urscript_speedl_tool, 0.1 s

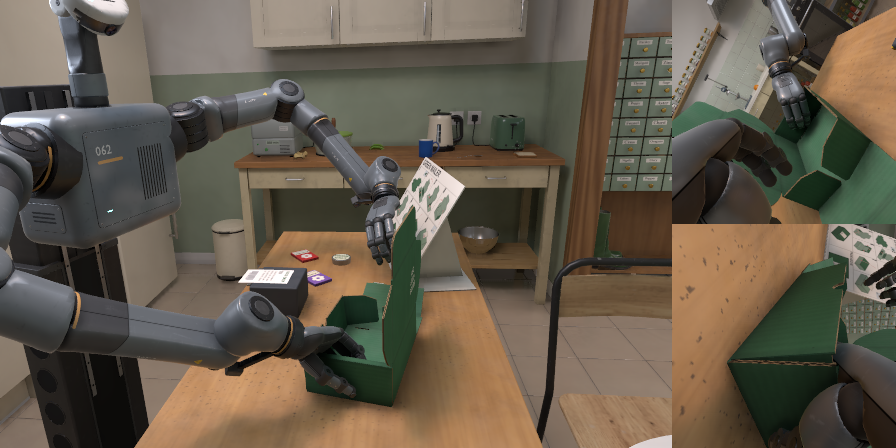R 8 497 686, 63 73 -24, 36 0 93, 3, tips 14 37 122, 24 56 124, 6 57 123, -14 57 121. L 104 389 1002, 26 89 -38, 38 26 89, 59, tips 16 -9 123, 27 -84 125, 6 -85 124, -16 -85 121. Base. Camera 522, -1 30 95, 100 3 0

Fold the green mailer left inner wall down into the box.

speedl(in_tool([0.000, 0.000, 0.000, 0.00, 0.00, 0.00]), a=5) # right
rq_move(254) # right
set_thumb([0.000, 0.000, 0.000]) # right
set_index([0.000, 0.000, 0.000]) # right
set_middle([0.000, 0.000, 0.000]) # right
set_ring([0.000, 0.000, 0.000]) # right
speedl(in_tool([0.024, 0.100, 0.029, 0.28, 0.56, -0.19]), a=5) # left
rq_move(96) # left
set_thumb([0.000, 0.000, 0.000]) # left
set_index([0.000, 0.000, 0.000]) # left
set_middle([0.000, 0.000, 0.000]) # left
set_ring([0.000, 0.000, 0.000]) # left
set_base([0.000, 0.000, 0.00])
